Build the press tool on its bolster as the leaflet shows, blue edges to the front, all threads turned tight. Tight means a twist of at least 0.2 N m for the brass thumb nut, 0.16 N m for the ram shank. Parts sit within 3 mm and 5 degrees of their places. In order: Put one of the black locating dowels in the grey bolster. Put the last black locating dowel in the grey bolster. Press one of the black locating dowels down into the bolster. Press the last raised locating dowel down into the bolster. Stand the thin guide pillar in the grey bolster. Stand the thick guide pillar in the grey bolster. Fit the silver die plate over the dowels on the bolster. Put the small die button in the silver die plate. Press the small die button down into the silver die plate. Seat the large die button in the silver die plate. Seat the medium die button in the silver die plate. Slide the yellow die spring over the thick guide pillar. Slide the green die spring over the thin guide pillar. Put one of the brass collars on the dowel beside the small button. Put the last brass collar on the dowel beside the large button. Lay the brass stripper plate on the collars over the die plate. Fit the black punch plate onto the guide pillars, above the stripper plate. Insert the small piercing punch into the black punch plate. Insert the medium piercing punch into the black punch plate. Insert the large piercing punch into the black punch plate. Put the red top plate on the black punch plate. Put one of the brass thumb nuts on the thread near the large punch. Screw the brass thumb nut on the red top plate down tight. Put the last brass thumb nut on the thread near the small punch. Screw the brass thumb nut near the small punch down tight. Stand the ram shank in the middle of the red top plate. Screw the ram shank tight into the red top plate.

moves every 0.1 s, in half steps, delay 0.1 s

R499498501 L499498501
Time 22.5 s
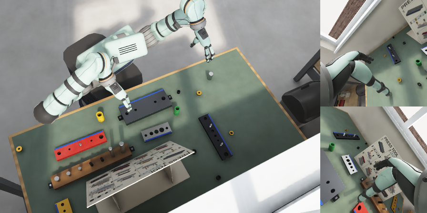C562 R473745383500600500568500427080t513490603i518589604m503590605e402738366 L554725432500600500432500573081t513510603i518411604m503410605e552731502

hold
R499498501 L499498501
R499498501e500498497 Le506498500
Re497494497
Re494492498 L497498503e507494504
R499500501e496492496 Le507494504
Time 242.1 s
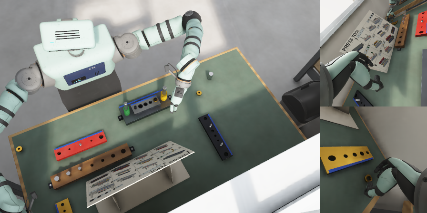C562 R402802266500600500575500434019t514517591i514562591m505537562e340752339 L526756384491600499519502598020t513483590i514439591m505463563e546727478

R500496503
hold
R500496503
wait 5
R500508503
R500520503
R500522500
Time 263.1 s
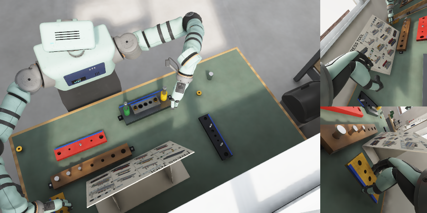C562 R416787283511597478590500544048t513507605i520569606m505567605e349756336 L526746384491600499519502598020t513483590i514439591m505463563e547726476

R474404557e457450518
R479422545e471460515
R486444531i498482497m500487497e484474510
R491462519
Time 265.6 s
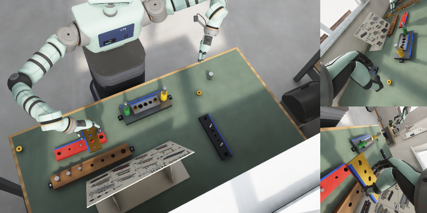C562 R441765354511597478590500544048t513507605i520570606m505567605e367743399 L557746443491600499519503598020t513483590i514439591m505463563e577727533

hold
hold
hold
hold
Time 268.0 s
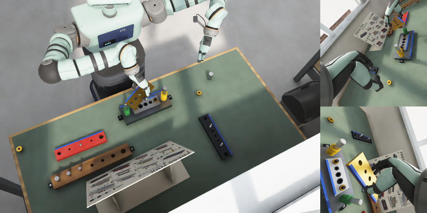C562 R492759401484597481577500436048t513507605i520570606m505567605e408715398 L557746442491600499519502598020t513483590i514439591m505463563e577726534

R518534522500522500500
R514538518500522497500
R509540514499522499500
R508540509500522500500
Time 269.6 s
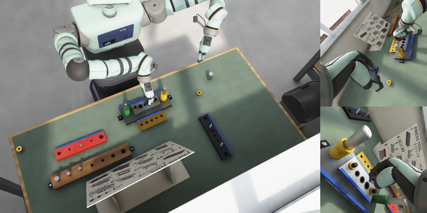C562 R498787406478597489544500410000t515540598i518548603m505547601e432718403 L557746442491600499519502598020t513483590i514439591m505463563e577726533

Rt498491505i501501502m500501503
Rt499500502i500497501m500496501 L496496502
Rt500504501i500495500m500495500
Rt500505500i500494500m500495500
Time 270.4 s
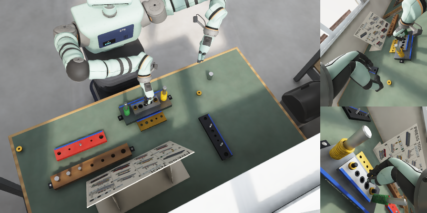C562 R497787406478597489544500410000t513535605i520544606m505544606e432718403 L557746442491600499519502598020t513483590i514439591m505463563e577726533

Rt503527486i496487493m499487492
Rt502517492i497491496m499491495
Rt501506497i498496498m500496498
Rt499496501i499501501m501502502
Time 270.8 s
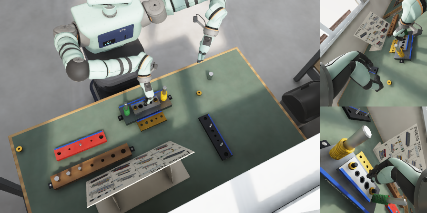C562 R497787406478597489544500410000t513544602i520541605m504539603e432718403 L557746442491600499519503598020t513483590i514439591m505463563e577726533

Ri500500501
Ri500499500
Rt499498500
R497498500t498498500m500502501
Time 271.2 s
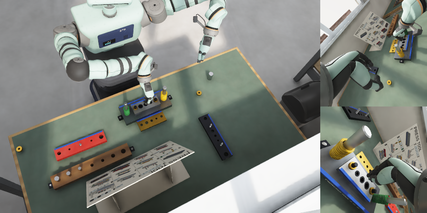C562 R497787406478597489544500410000t513541603i521543606m505540604e432718403 L557746442491600499519503598020t513483590i514439591m505463563e577726533

Ri500499500
hold
R496496502t498499500m499502501
Rt498498500i501500500
R497484500t498492501i502505501m499507502
R499470499501500496500t498481502i502515502m500518503
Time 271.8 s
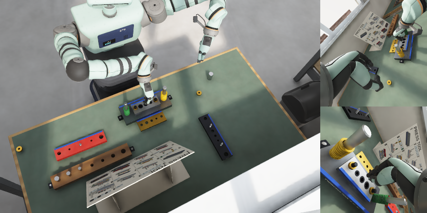C562 R497787406478597489544500410000t513540602i522543606m504540604e432718403 L557746442491600499519503598020t513483590i514439591m505463563e577726533

R502470489502500494500t498473501i500522501m499524502
R507480471504500493500t500478500i499520499m501520500
R517504448505500488500t501487500i498512499
R524526430506500484500i498505499
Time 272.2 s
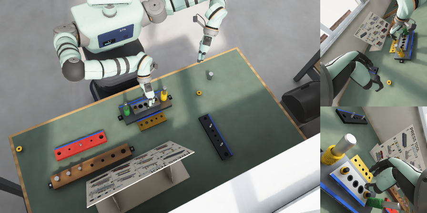C562 R499782402483598492544500410036t511515603i522564607m504564606e428717402 L557746442491600499519503598020t513483590i514439591m505463563e577726533

R526536422507500483500
R526540422507500483500i499500499
R519546442506500484500
R509548465505498486500t501501500i499499499m501499499
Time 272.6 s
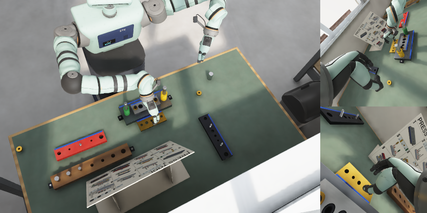C562 R506791385494600498544501410042t512512604i521567606m504567606e425730396 L557746442491600499519502598020t513483590i514439591m505463563e577726533

R503540484502498491500t501501501
R498528496501500496500
R499514501
hold
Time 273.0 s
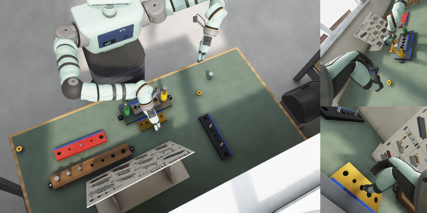C562 R507799382500600500544500410040t513512605i520566605m505566605e423739394 L557746442491600499519503598020t513483590i514439591m505463563e577726534

hold
R496496502
hold
hold
hold
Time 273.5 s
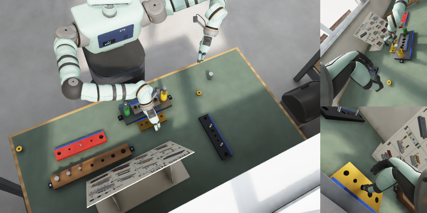C562 R507800382500600500544500410040t513513605i520566605m505566605e423739394 L557746442491600499519503598020t513483590i514439591m505463563e577726534

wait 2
R500502500
R501508499
R500510500
R499508501
hold
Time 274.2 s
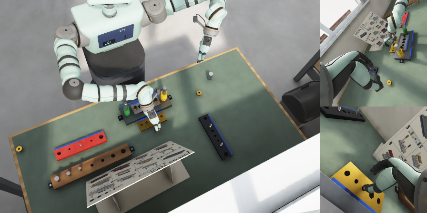C562 R508801381500600500544500410040t513513605i520566605m505566605e424740394 L557746442491600499519503598020t513483590i514439591m505463563e577726533

R497498500
R500498494
R503498487
R506498481t500502499
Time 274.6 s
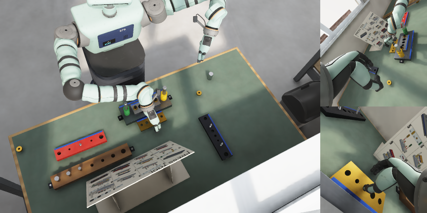C562 R508802381500600500544500410041t513512605i520566605m505566605e424741394 L557746442491600499519503598020t513483590i514439591m505463563e577726534

R509498478
R509498478t500507499
R509498478t500508499
R507496480t500508500
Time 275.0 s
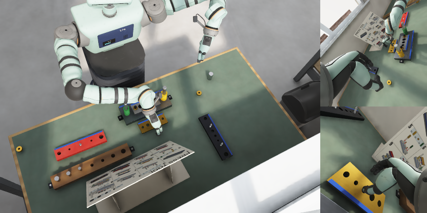C562 R510802377500600500544500410044t513509604i520566605m505566605e426742394 L557746442491600499519503598020t513483590i514439591m505463563e577726533

R506496484
Rt500507500
R499496499t500508500
R497488500
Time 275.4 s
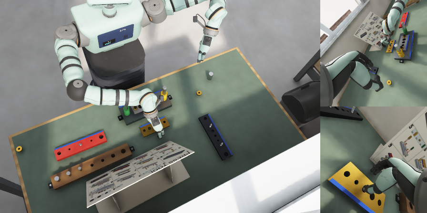C562 R512802373500600500544500410041t512512604i520566605m505566605e427743395 L557746442491600499519503598020t513483590i514439591m505463563e577726533

R496478504
R488478516t500502500
R482484529t500497500
R482490529t500496500
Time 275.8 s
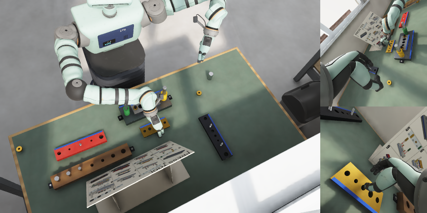C562 R511799375500600500544500410035t513518604i520566605m505566605e426741394 L557746442491600499519502598020t513483590i514439591m505463563e577726533

R484496524t500496500
R489498512
hold
hold
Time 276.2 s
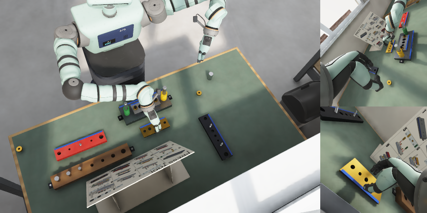C562 R508798379500600500544500410039t512514604i520566605m505566605e424740394 L557746442491600499519503598020t513483590i514439591m505463563e577726533

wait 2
Rt500494500i500505500m500506500
Rt500488500i500511500m500511500
Rt500484500i500515500m500515500
hold
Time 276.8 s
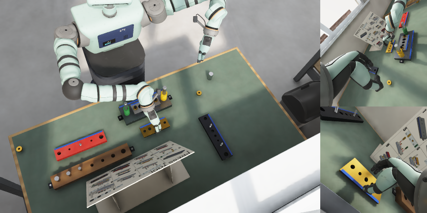C562 R508798379500600500544500410049t512509604i520571605m505571605e424740394 L557746442491600499519503598020t513483590i514439591m505463563e577726534

Ri500506500
hold
Rm500501500
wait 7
R499502501
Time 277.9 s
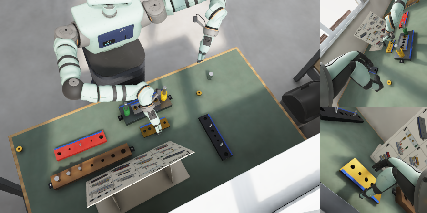C562 R508798379500600500544500410073t512496604i520582605m505582605e424740394 L557746442491600499519503598020t513483590i514439591m505463563e577726534

R499512501
R499518501
R500518500
R500512500
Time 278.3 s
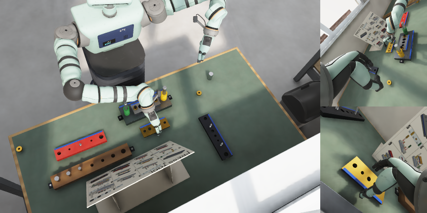C562 R509802379500600500544500410073t512496604i520582605m505582605e424741394 L557746442491600499519503598020t513483590i514439591m505463563e577726534

hold
R497498503
hold
hold
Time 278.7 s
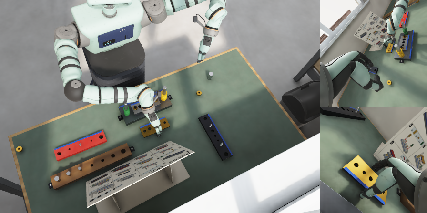C562 R509803379500600500544500410073t512496604i520582605m505582605e425743394 L557746442491600499519503598020t513483590i514439591m505463563e577726534

hold
Rt500506500i500495500m500495500
hold
Rt500505500i500495500m500495500
Rt500505500i500495500m500495500
Rt500505500i500494500m500495500
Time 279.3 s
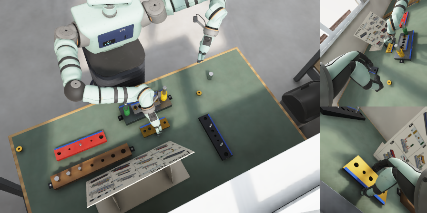C562 R509803379500600500544500410063t513501604i520578605m505578605e425743394 L557746442491600499519503598020t513483590i514439591m505463563e577726534

Rt500505500i500495500m500495500
Rt500501500i500495500m500495500
Ri500495500m500495500
Rt500502500i500499500m500499500
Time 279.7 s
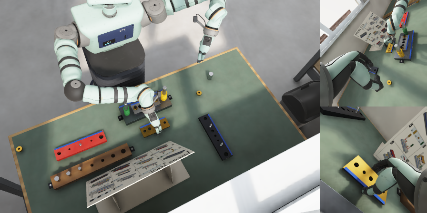C562 R509803379500600500544500410054t513505604i520571605m505572605e425743394 L557746442491600499519503598020t513483590i514439591m505463563e577726534

Rt501514500i500495500m500496500
Rt501526497i499490499m500491498
Rt502533494i499485498m500486497
Rt502531494
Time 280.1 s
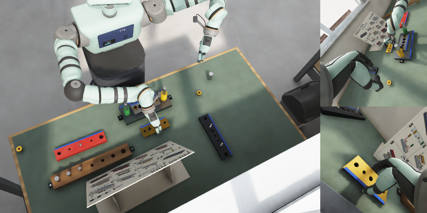C562 R509803379500600500544500410051t513507605i520570605m505571605e425743394 L557746442491600499519503598020t513483590i514439591m505463563e577726534

Rt502531493i499483498m499484496
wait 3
R497486500
R496470504
R491450516
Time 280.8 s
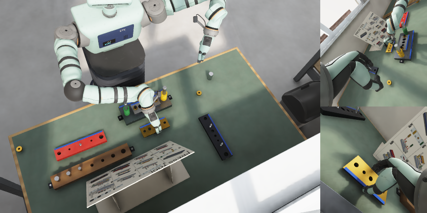C562 R509802379500600500544500410050t513507604i520570605m505570605e425742394 L557747442491600499519502598020t513483590i514439591m505463563e577726533

R482436532
R474428557
R465432576
R462440579
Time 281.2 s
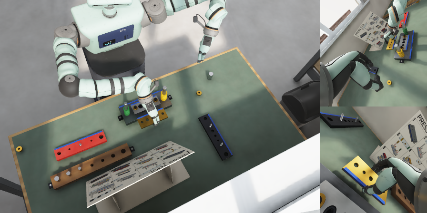C562 R505790388500600500544500410050t513507604i520570605m505570605e422734394 L557746442491600499519503598020t513483590i514439591m505463563e577726534

R465446573
R471460560
R477478547
R484502531
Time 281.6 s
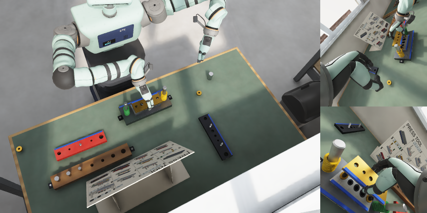C562 R499781402501600500544499410050t513507604i520570605m505570605e419723397 L557746442491600499519503598020t513483590i514439591m505463563e577726534

R491520516
R495522506
R497516503
R497506503
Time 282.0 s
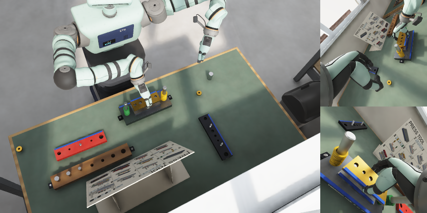C562 R497786406500600500544500410050t513507604i520570605m505570605e420723397 L557746442491600499519502598020t513483590i514439591m505463563e577726533

hold
hold
hold
hold
hold
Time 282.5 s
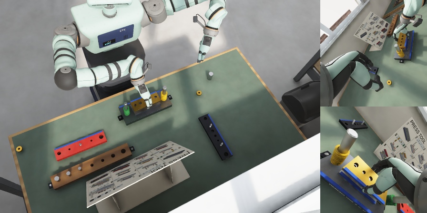C562 R497787406500600500544500410050t513507604i520570605m505570605e420724397 L557746442491600499519503598020t513483590i514439591m505463563e577726534

hold
R497494500501502499500
hold
R497492500500502497500
hold
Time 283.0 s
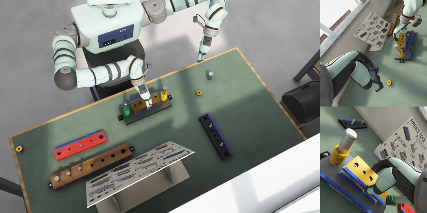C562 R497787406501600501543500410050t513507604i520570605m505570605e420725396 L557746442491600499519502598020t513483590i514439591m505463563e577726534

R497498503
R497504503
R496506502
R497506500
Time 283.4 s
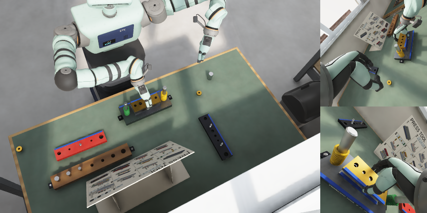C562 R497788406501600501543500410050t513507604i520570605m505570605e420725396 L557746442491600499519502598020t513483590i514439591m505463563e577726534

hold
hold
hold
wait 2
R497498503501498499500
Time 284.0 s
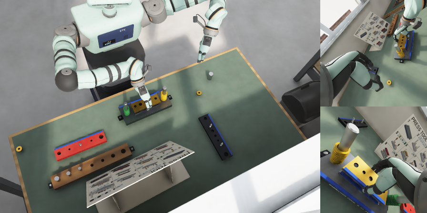C562 R497790406501600501543500410050t513507604i520570605m505570605e420726396 L557746442491600499519502598020t513483590i514439591m505463563e577726534

R496502504503496497500
R495500503
R496496502
hold
